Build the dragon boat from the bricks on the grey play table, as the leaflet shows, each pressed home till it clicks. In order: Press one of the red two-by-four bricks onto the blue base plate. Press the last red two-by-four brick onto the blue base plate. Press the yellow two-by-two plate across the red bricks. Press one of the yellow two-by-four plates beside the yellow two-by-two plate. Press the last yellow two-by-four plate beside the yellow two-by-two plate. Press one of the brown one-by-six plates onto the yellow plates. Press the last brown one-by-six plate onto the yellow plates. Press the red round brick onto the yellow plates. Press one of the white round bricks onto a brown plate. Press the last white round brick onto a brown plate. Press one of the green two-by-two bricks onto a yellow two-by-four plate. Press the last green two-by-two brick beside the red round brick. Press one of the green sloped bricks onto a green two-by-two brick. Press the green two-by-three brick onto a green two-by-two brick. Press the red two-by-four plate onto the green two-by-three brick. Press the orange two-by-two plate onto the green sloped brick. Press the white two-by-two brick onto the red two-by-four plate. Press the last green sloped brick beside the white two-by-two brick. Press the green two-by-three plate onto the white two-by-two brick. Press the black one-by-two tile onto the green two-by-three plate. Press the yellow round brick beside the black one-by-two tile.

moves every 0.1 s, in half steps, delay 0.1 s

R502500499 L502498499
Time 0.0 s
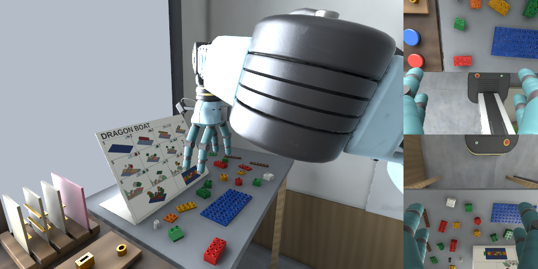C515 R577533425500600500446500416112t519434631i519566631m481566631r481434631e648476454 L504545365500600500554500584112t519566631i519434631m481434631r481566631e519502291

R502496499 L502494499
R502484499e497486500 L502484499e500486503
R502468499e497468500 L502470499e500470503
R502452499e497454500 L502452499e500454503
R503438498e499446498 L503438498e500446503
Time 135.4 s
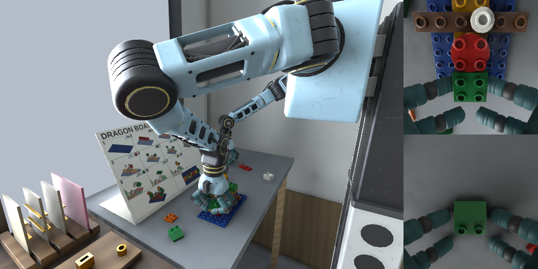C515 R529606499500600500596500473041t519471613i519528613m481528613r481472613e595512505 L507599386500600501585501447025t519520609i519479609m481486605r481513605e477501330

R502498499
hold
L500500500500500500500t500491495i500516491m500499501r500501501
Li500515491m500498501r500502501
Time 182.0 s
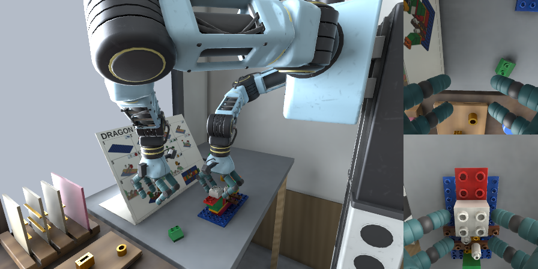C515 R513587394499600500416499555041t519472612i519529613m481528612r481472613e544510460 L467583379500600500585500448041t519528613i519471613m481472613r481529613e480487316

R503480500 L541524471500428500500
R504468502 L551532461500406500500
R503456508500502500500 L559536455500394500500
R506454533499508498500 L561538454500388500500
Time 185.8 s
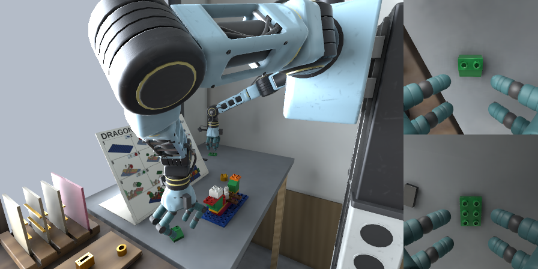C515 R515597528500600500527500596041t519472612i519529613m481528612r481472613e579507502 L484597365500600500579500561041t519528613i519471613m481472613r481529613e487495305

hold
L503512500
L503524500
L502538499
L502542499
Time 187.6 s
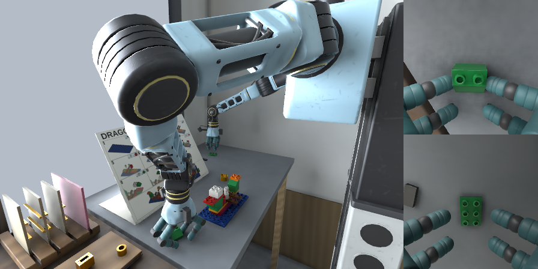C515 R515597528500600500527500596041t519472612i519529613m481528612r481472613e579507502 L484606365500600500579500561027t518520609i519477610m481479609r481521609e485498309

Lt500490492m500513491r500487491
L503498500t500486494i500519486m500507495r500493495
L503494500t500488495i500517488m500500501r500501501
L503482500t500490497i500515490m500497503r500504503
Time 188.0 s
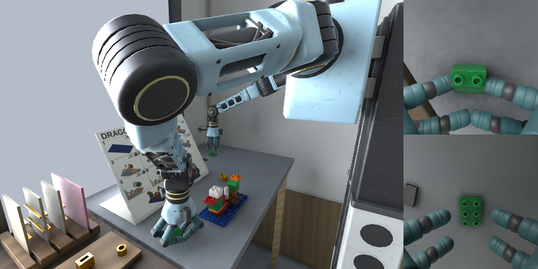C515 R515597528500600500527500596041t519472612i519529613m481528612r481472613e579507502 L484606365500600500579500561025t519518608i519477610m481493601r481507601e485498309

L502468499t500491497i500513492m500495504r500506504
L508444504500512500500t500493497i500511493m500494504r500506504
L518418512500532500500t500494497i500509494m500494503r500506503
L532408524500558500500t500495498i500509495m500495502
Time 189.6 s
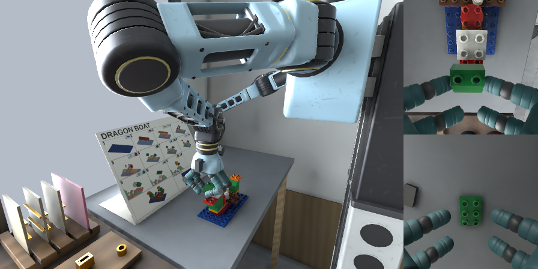C515 R515597528500600500527500596041t519472612i519529613m481528612r481472613e578507502 L503580380499600500584500445026t519518610i519476610m481485606r481516606e480491315

Lt500493496i500513493m500502499r500498499
R502502499 L503500498
R500518500t500503498i500495498m500495498r500504498 L505502496502500499500i500512494
R498536501t500502498i500498498m500499499r500501498 L506506495
R498544501t500504498i500494497m500494497r500506497 L506510495
R500540500t500500499i500501500m500501500r500499500 L503512498
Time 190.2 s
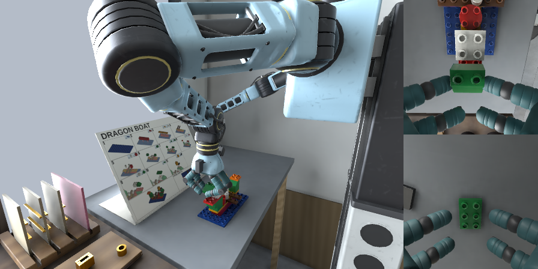C515 R515600528500600500527500596036t519474611i519526612m481526611r481474612e577508501 L503581379500600500584500445026t519518610i519476610m481486605r481514605e480491315

R502526499t500499500i500501500r500499500 L502514499
L503516500
L504518499i500511494m500499500r500501500
L506518501
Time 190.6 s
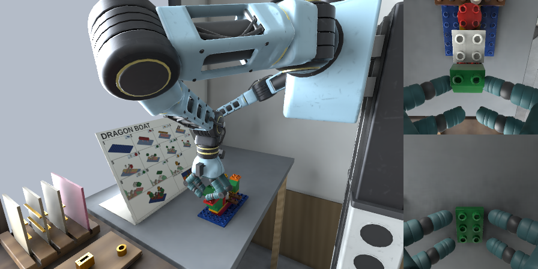C515 R515605528500600500527500596036t519474610i519526611m481526611r481474611e574512497 L503583379500600500584500445026t519518610i519476610m481486605r481514605e480492316

L503516500
L503514500
L502510499
Le503510500
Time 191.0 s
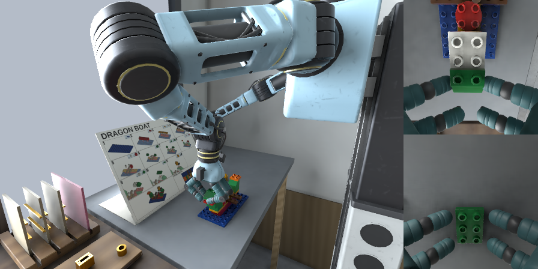C515 R515605528500600500527500596036t519474611i519526611m481526611r481474611e574512497 L504586380500600500584500445026t519518610i519476610m481486605r481515605e480493317

hold
hold
hold
hold
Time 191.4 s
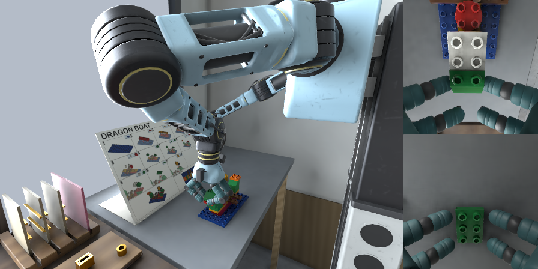C515 R515605528500600500527500596036t519474611i519526611m481526611r481474611e574512497 L504587380500600500584500445026t519517609i519476609m481486605r481515605e480494317

hold
hold
R502498496
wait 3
L503506500
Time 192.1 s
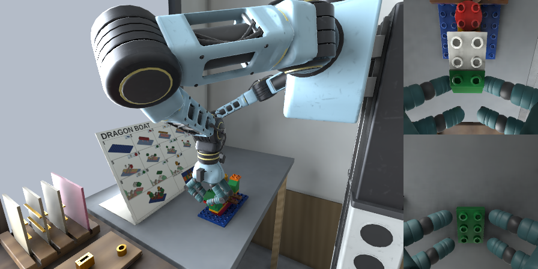C515 R515605528500600500527500596036t519474611i519526611m481526611r481474611e574512498 L504587380500600501584500445026t519517609i519476609m481486605r481515605e480494317

L504512502
L505516504
L506516505
R502498499500502500500 Li500512495m500501500r500499500
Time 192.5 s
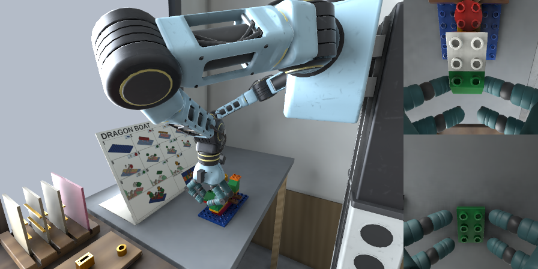C515 R515605528500600500527500596036t519474611i519526611m481526611r481474611e574512498 L504588380500600501584500445025t519517609i519475609m481486605r481515605e480495317

hold
L500502497
L498498494
L498496494r500499500
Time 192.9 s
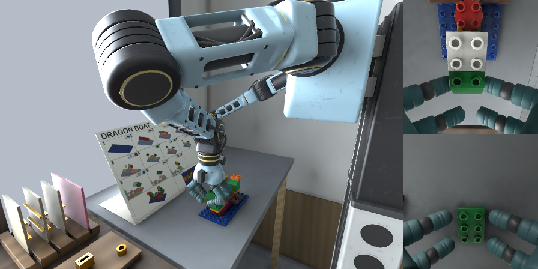C515 R515605528500600500528500596036t519474611i519526611m481526611r481474611e574512497 L504588380500600501584500445026t519517608i519475609m481486605r481514605e480495317

hold
hold
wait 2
Rt500505498i500496498m500496498r500504498 Lt500495497i500508496r500501500
Rt500511498i500490498m500490498r500510498 Lt500498499i500503499
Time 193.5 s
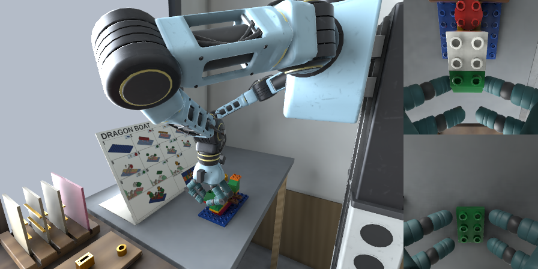C515 R515605528500600500528500596036t519474611i519526611m481526611r481474611e574512498 L504587380500600500584500445026t519518609i519476609m481486605r481513605e480495317

Lt500501500i500499500m500499500
Rt500511500i500488499m500489499r500512499 Lt500503500i500498501m500497500r500503500
Rt500501500i500497499m500497499r500503499 Lt500505499i500498502m500494500r500505500
Rt500503498i500494496m500494496r500506496 Lt500511503i500488510m500489506r500511506
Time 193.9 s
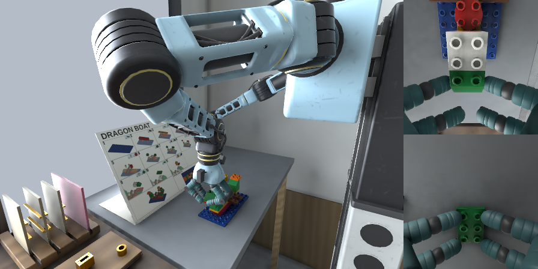C515 R515605528500600500528500596016t519485609i519517609m481517609r481483609e574512498 L504587380500600500584500445029t519519609i519474610m481486605r481514605e480495317

Rt500501499i500498499m500498499r500501499 Lt500510504i500485511m500489507r500511507
Rt500505498i500494497m500494497r500506497 Lt500505503i500492506m500491506r500509506
Rt500508496i500489494m500490494r500511494 Li500504497
Rt500509494i500487491m500487492r500513492 Li500509493m500497502r500503502
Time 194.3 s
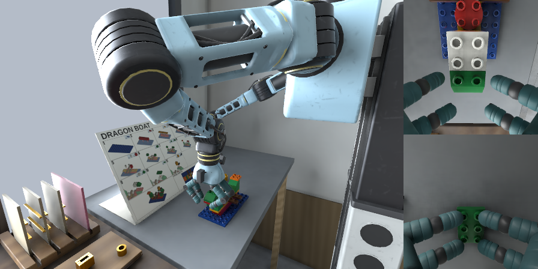C515 R515605528500600500528500596014t519485609i519516609m481515609r481485609e574512498 L504587380500600500584500445050t519528613i519462620m481475611r481525611e480495317

Rm500487491r500512492
L502496499
L502492499
R502494499 L502484499
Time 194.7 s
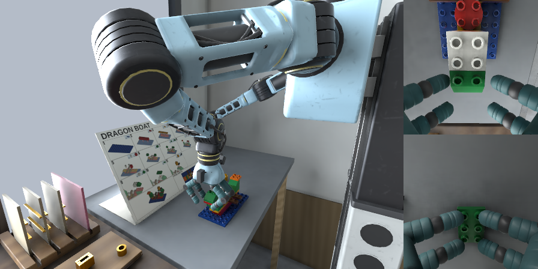C515 R515605528500600500528500596014t519486609i519516609m481516609r481485609e574512498 L504587380500600500584500445041t519528613i519471613m481472613r481528612e480495317

R500488497 L499478498
R501472492500502500500 L492468496
R504458478500508500500 L481460491
R507452438500522500500 L451452483
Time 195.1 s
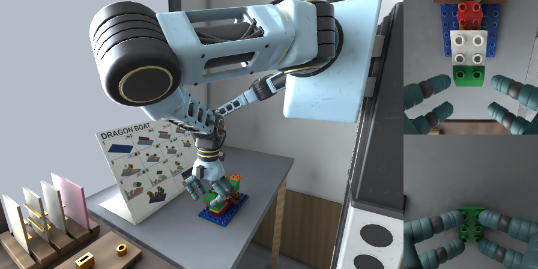C515 R514603528500600500528500596014t519486609i519516609m481516609r481485609e575511499 L503584379500600501584500445041t519528613i519472613m481472613r481528613e481493315

R510456397500540500500 L421446473
R511462361500552500500 L394440465
R513466343500558500500 L383438461
R512468339497562500500 L378436460
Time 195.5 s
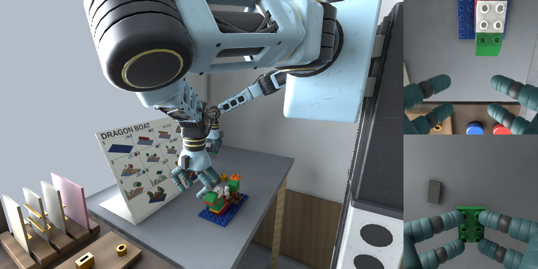C515 R515596514500600501545499589014t519486609i519516609m481516609r481485609e583505505 L492575376500600501584500445041t519528613i519472613m481472613r481528613e485488306

R512472336497562500500 L376438458
R512472339497562500500 L379438462
R512472339497562500500 L387442463
R509470338497562500500e460508482 L407452471
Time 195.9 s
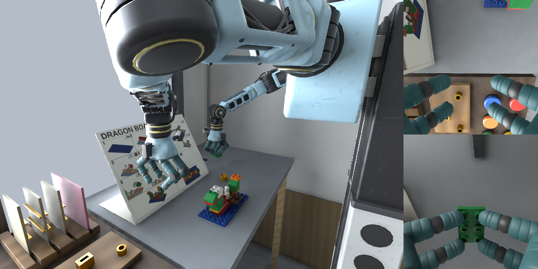C515 R517591487500600501574499568014t519486609i519516609m481516609r481485609e584503506 L471565369501600501584500445041t519528613i519472613m481472613r481528613e491486299

R505470336497562500500 L432464477
R499470338499562498500 L462478488
R495472339500562500500
R489470341500562500500 L496496498498500501500
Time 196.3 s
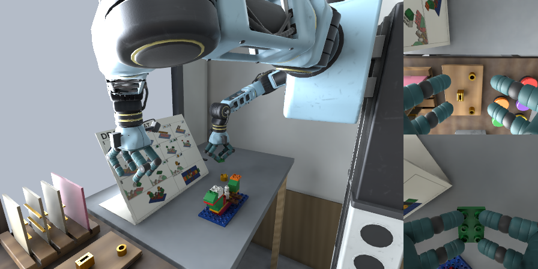C515 R518586460500600501593500537014t519486609i519516609m481516609r481485609e576505502 L458558365501600501584500445041t519528613i519472613m481472613r481528613e491484298

R484470341498562501500
R480470342498562501500
R479472340498562501500
R479472340498562501500
